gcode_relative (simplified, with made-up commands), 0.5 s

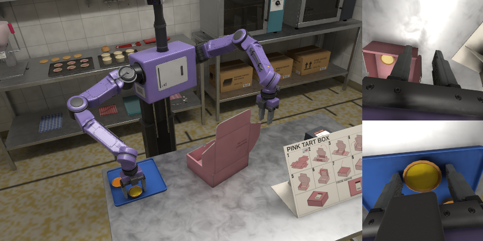R 424 -451 863, 0 0 -100, -17 -99 0, 80. L 623 187 1079, 0 0 -100, 100 0 0, 38. Base. Camera 1356 -783 1838, -70 47 -54, 59 81 -7

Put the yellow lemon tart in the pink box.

T1 G91 G1 X0.1 Y-0.5 Z-1.2 A-0.3 B0.0 C-0.5 S61.8
